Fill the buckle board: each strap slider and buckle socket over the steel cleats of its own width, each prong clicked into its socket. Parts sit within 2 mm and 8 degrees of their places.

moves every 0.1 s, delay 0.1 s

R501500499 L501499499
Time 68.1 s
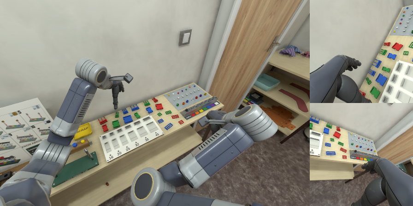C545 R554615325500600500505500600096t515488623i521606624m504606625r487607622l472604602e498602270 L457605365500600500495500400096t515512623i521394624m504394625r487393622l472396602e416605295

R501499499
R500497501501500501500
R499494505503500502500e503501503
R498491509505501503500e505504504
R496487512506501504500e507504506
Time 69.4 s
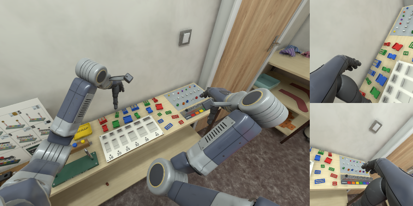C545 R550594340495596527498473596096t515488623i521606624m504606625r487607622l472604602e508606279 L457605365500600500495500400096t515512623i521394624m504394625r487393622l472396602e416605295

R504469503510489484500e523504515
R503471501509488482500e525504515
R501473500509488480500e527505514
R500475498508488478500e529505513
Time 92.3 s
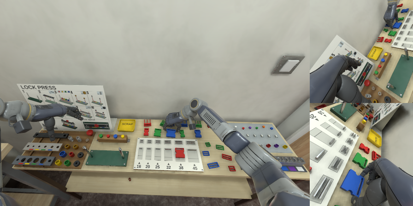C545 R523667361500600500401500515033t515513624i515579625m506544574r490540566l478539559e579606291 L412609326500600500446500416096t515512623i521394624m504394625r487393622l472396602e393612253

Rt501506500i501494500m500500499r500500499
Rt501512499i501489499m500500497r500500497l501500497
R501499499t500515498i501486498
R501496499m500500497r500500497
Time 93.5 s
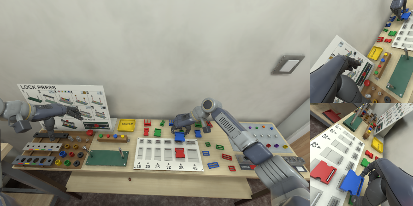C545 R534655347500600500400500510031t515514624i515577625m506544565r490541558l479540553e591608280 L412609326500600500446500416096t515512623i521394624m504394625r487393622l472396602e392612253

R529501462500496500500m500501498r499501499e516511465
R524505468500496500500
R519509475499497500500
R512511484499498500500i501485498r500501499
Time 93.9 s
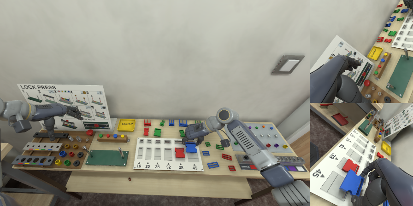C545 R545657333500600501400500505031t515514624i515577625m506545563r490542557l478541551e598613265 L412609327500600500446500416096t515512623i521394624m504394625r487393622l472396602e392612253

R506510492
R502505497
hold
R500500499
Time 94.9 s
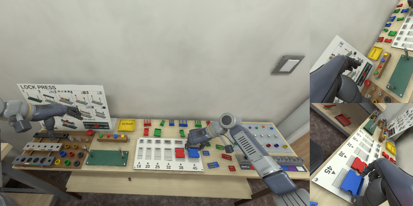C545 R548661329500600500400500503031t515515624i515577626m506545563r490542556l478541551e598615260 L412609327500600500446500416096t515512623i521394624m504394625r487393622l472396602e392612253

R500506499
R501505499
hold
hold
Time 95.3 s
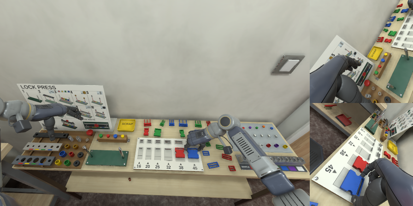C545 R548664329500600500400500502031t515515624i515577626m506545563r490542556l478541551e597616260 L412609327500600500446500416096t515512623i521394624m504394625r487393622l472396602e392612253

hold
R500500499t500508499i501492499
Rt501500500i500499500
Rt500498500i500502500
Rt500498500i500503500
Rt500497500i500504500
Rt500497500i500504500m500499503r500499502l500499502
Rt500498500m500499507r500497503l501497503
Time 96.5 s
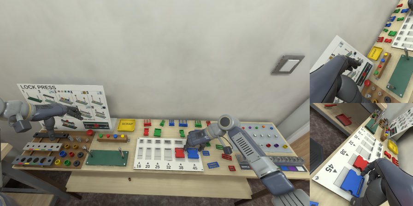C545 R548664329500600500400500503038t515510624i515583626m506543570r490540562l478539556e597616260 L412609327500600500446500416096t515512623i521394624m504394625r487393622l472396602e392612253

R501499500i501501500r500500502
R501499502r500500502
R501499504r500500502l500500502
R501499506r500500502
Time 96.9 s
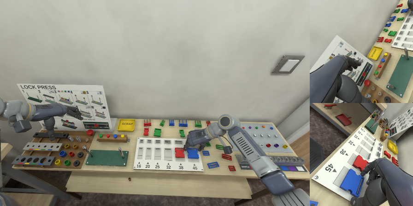C545 R548664330500600500400500503038t515510624i515583626m506543574r490540564l479539558e597616260 L412609327500600500446500416096t515512623i521394624m504394625r487393622l472396602e392612253

R501498508i499500500
R501494507m500500501
R500489503
R499486506501501500500
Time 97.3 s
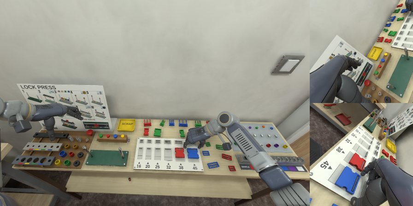C545 R548663333500600500400500502038t515510624i515584626m506543574r490540566l478539559e597615264 L412609327500600500446500416096t515512623i521394624m504394625r487393622l472396602e392612253

R498484516503501500500
R496487529504501500500e499486524
R494493541505502500500e494484531
R493498548507503500500e488485534
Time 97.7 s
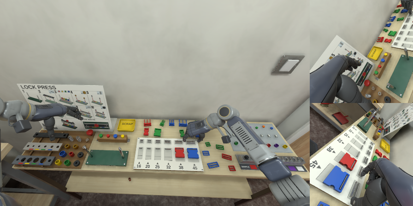C545 R547657341500600503400500504038t515510624i515584626m506543575r490540566l478539559e597611270 L412609327500600500446500416096t515512623i521394624m504394625r487393622l472396602e392612253

R493500549508503500500
R494502544507502500500
R495506536506502499500
R497509525
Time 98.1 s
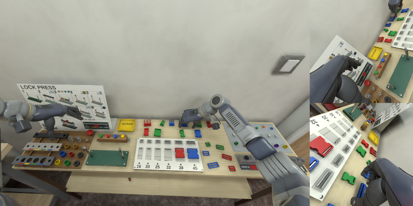C545 R544657362501599513400500508038t515510624i515584626m506543575r490540566l478539559e591605284 L412609326500600500446500416096t515512623i521394624m504394625r487393622l472396602e392612253

R499510515503501500500
R499507507
R500503501
R501500499501500500500
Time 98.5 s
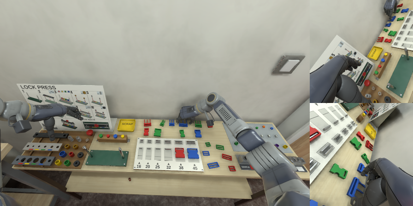C545 R543661371502599516400500509038t515510624i515584626m506543575r490540566l478539559e586603289 L412609326500600500446500416096t515512623i521394624m504394625r487393622l472396602e392612253

hold
hold
R500504499t500498500i500501500
R500508499
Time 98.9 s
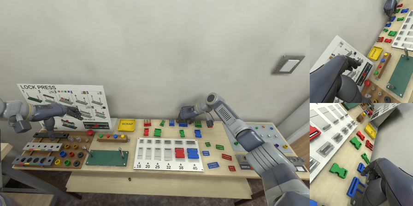C545 R543661371502598517400500509038t515510624i515584626m506543575r490540566l478539559e586603289 L412609326500600500446500416096t515512623i521394624m504394625r487393622l472396602e392612253

R500509499
R501509499
R501507499
R500504499
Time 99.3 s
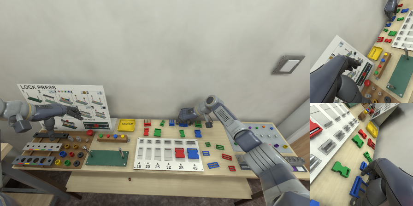C545 R543665371502599517400500509040t515509624i515584626m506543575r490540566l478539559e584604289 L412609326500600500446500416096t515512623i521394624m504394625r487393622l472396602e392612253

R500502499
hold
hold
hold
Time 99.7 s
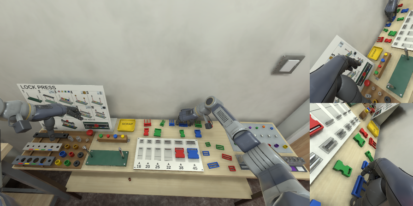C545 R543666371502598517400500509040t515509624i515584626m506543575r490540566l478539559e584605289 L412609326500600500446500416096t515512623i521394624m504394625r487393622l472396602e392612253

Rt500505500i500496500
hold
Ri500496500
Rt500504500i500495500
Ri500495500
Rt500499500i500499500
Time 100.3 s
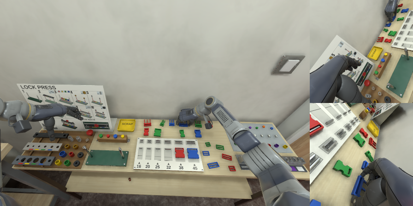C545 R543666371502598517400500509033t515514625i514579626m506543575r490540566l478539559e584605289 L412609326500600500446500416096t515512623i521394624m504394625r487393622l472396602e392612253

Rt501505499i501495499m500500499r500500499
Rt501511499i501489499m500500497r500500497l501500497
Rt501515498i502486498
Rm500500497r500500497
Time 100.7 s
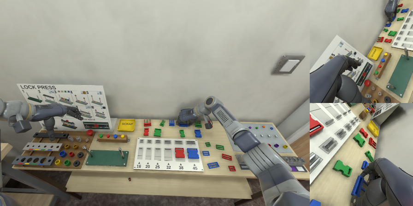C545 R543666371502598517400500509031t515514624i515578625m506543573r490540564l479539558e584605289 L412609326500600500446500416096t515512623i521394624m504394625r487393622l472396602e392612253

R500497499t501516498i502485498m500500497r500500497l501501498
R500494499m500500497l501501498
R501488496m500500497r500500497l500500498
R502482491m500500497r500500497l500500498e512497495
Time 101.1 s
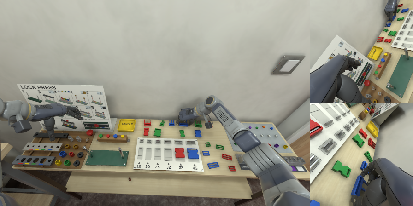C545 R543665371502599517400500509031t515515624i516577626m506543569r490540561l479540555e584604289 L412609326500600500446500416096t515512623i521394624m504394625r487393622l472396602e392612253

R502479480500499500500
R502479468m500500497r500501498l500501498
R503483458500499500500
R504489451e519515462
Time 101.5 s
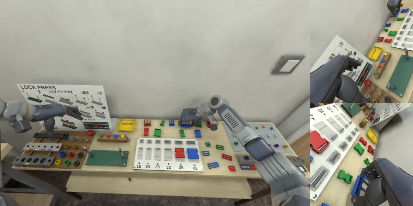C545 R544656361502598518400500508031t515515624i516578626m506543565r490540558l479540552e591606282 L412609326500600500446500416096t515512623i521394624m504394625r487393622l472396602e392612253

R504494448499499500500m500501498r500501499l500501499e515516459
R504498448499498501500e510518457
R503501448e505518456
R503501448m500501499r499501499
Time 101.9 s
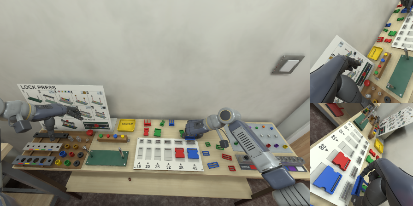C545 R545654339501598518400500507031t515515624i516577626m506544563r490541557l478541551e598614263 L412609327500600500446500416096t515512623i521394624m504394625r487393622l472396602e392612253

R504501448499499500500
R504503448499498500500
R503506454e490511456
R502510463e491506463
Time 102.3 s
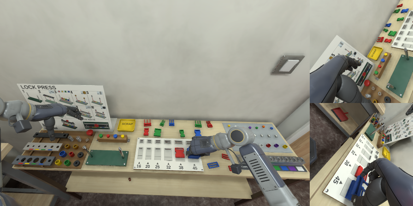C545 R546655316500598518400499505032t515515624i516577626m506545563r490542556l478542551e595622242 L412609327500600500446500416096t515512623i521394624m504394625r487393622l472396602e392612253

R502513475499499500500e492504474
R501512486
R501508493
R500504497
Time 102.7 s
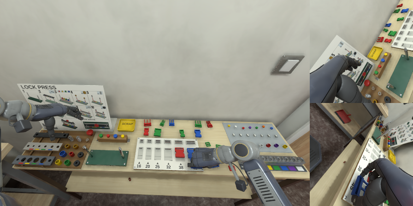C545 R547660307500598517400500504032t515515624i516577626m506545563r490542556l478542551e592624229 L412609327500600500446500416096t515512623i521394624m504394625r487393622l472396602e392612253

hold
hold
hold
R500503499
R500507499500502500500
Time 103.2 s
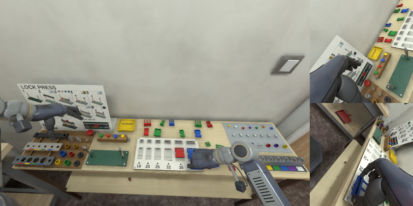C545 R547660307500599517400500504032t515515624i516577626m506545563r490542556l478542551e591624228 L412609327500600500446500416096t515512623i521394624m504394625r487393622l472396602e392612253

R500508500
R501507500t502516498r500501499
R501504502
R501501505
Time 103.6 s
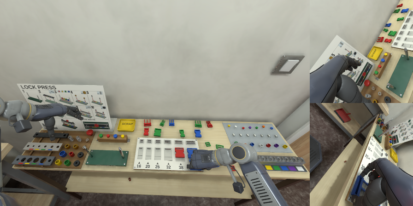C545 R547664307501599517400500506031t515515624i516578626m506545563r490542556l478542551e590625228 L412609327500600500446500416096t515512623i521394624m504394625r487393622l472396602e392612253

R500500508
R501500510
R501500507
hold
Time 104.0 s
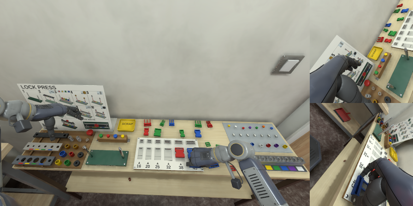C545 R547664311501599517400500506031t516515624i516578626m506545563r490543556l478542551e591625231 L412609327500600500446500416096t515512623i521394624m504394625r487393622l472396602e392612253

hold
R500499499
Rt501514498i500486498
Rt500506499i500494499
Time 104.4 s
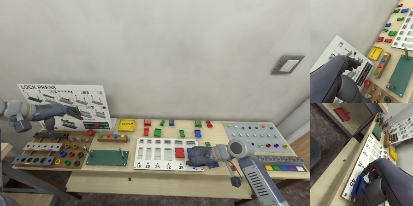C545 R547664311501599517400500506031t516515624i516578626m506545563r490543556l478542551e591625232 L412609327500600500446500416096t515512623i521394624m504394625r487393622l472396602e392612253

R500500500t500499500i501500500
Rt500498500i501502500
Rt500497500i500503500
Rt500497500i500504500
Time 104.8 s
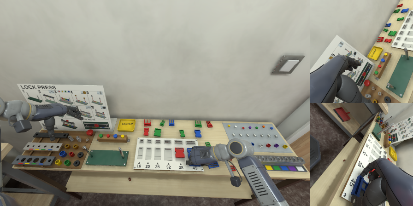C545 R547664312501599517400500506034t516513624i516579626m506545563r490543556l478542551e591625232 L412609327500600500446500416096t515512623i521394624m504394625r487393622l472396602e392612253

R501500498t500496500i500504500m500499504r500499502l500499502
R501500495498500500500t500498500i500503500m500499506r500498506l500499503
R500499492494499500500m500500506r500499505l501497504
R500499490492499500500m500500506r500499503l501499505
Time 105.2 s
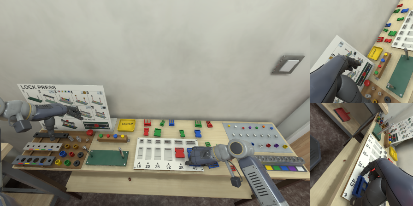C545 R547664311501599516400500506039t516509624i516584626m506544566r490541558l478541553e591625232 L412609327500600500446500416096t515512623i521394624m504394625r487393622l472396602e392612253

R500500490492499500500t499500500m500500505r500500502l500500503
R500500493494500500500m500499504r500500502l500500503
R500499496r500500502
Rm500500501r500500502
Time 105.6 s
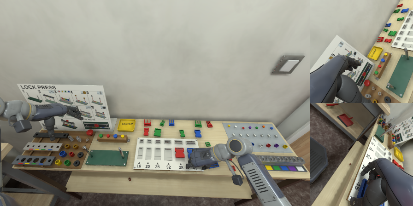C545 R547664307501600505400500505040t515509624i515584626m506544573r490541562l478540557e593624234 L412609327500600500446500416096t515512623i521394624m504394625r487393622l472396602e392612253

Rm500500501r500500502l501500501
Rt500501500i499499500r500499503
Rt500510500i499490500
R500500499499499500500t500512500i500489500
Rt500511500i500489500
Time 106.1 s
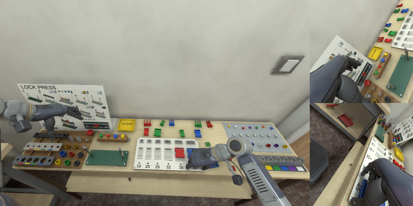C545 R547664307501600504400500505036t515512624i515581626m506544574r490540566l479539559e593624234 L412609327500600500446500416096t515512623i521394624m504394625r487393622l472396602e392612253

R500500499499500501500t500508500
R500500500498500501500t501503499i501495499m500500499r500501499
Rt501510498i501490498m500500497r500500497l500500498
R500501500499500500500t502515497i502486497l500500497
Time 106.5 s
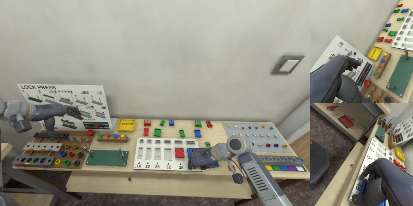C545 R547664307500600502400500504024t514518625i515571625m506543574r490540566l479539559e593623236 L412609327500600500446500416096t515512623i521394624m504394625r487393622l472396602e392612253

R500500500499500500500t501513498i501488497m500500497r500500497
Rt500497501i499508501m500500499r500500499l501500500
R501499500t499493502i498512503m500500502r500500502l500500502
R501500504m500499503r500500502
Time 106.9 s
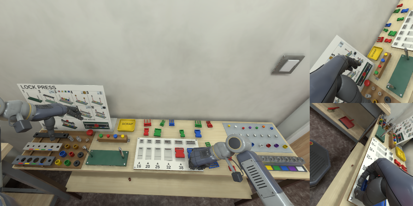C545 R547664307500600500400500504006t516531623i516560623m507544570r490540563l479539557e594623237 L412609327500600500446500416096t515512623i521394624m504394625r487393622l472396602e392612253

R501500508m500500502r500500502l500500502
R501499511m500500502
R500500512r500500501
R501500511
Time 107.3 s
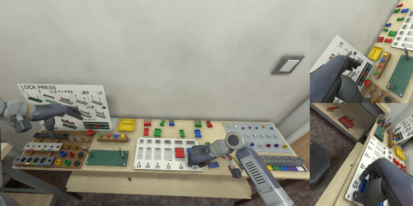C545 R547664310500600500400500504018t515524624i515570626m507543573r490540565l479539559e594623240 L412609327500600500446500416096t515512623i521394624m504394625r487393622l472396602e392612253

R501499510
R501499509
R502499511
R502500511t496500500i499500499
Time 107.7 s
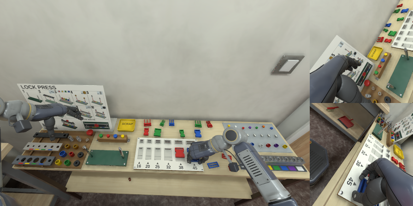C545 R547664314500600499400500504018t518524624i516570626m507543574r490540566l479539559e595622246 L412609327500600500446500416096t515512623i521394624m504394625r487393622l472396602e392612254

R502500511t494499500
Rt493499500i497501499
Rt492500500
R502499506t493502500i496500500
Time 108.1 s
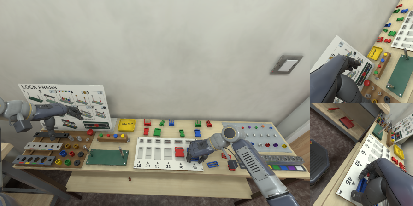C545 R547664316500600498400500502018t520523625i518570625m507543574r490540566l479539559e596621249 L412609327500600500446500416096t515512623i521394624m504394625r487393622l472396602e392612254

R502499502t495507498i498495499m500500498r500501499l500500499
R501500498t497513497i499489498m500500497r500500497l500500497
R500500495t497510498m500500497l501500497
R500499492t497503499i499495499m500500497r500500497
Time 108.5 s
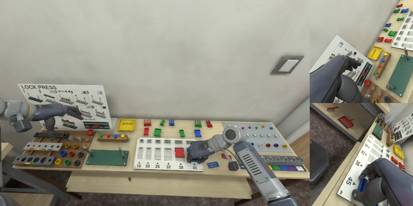C545 R547664315500600500400500504011t518529623i517567625m507543573r490540565l479539558e595622246 L412609327500600500446500416096t515512623i521394624m504394625r487393622l472396602e392612254

R500498488t498497500i499502500m500500497r500500497l501501498
R500498489t499490502i499509502m500500502r500500502l500500503
Rm500499503r500500502l500500503
hold
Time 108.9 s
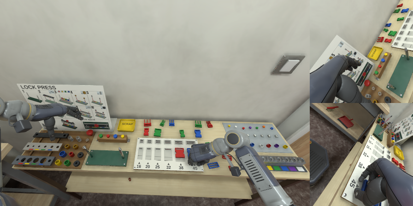C545 R547663311500600501400500504009t516530623i516565624m507543570r490540562l479540556e594623241 L412609327500600500446500416096t515512623i521394624m504394625r487393622l472396602e392612253

Rm500500502r500500502l500500502
Rl500500501
R500497499t500495500i500505500
R500492499m499501501
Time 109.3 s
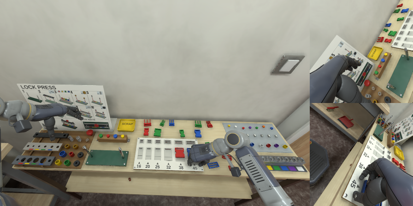C545 R547663311500600500400500504017t515524625i516570626m507543574r490540565l479539560e594623240 L412609327500600500446500416096t515512623i521394624m504394625r487393622l472396602e392612253

R502487502
R504483510
R507483521
R511488533i499500500
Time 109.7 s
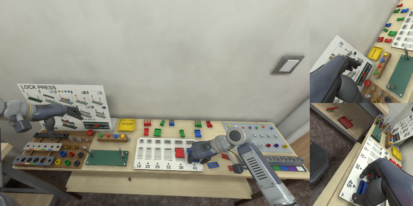C545 R548658313500600500400500504025t515519624i516574626m506544574r490540566l479539560e596621244 L412609327500600500446500416096t515512623i521394624m504394625r487393622l472396602e392612253

R513492540
R513496543500501500500
R513499543e504480537
R513499542e501479537
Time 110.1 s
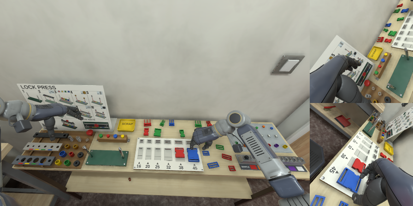C545 R553655330500600499400500505025t515519624i515575626m506544575r490540566l479539560e599614260 L412609327500600500446500416096t515512623i521394624m504394625r487393622l472396602e392612253

R514500542e496480536
R513503542e491480537
R512507538501501500500
R510510530
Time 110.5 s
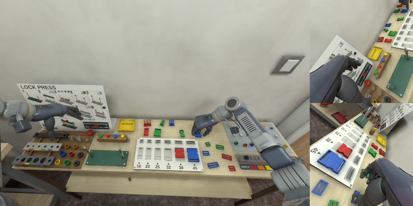C545 R559655351500600500400500505025t515519624i515575626m506544575r490540566l479539560e596603280 L412609327500600500446500416096t515512623i521394624m504394625r487393622l472396602e392612253

R508511521
R505510513
R503508506
hold
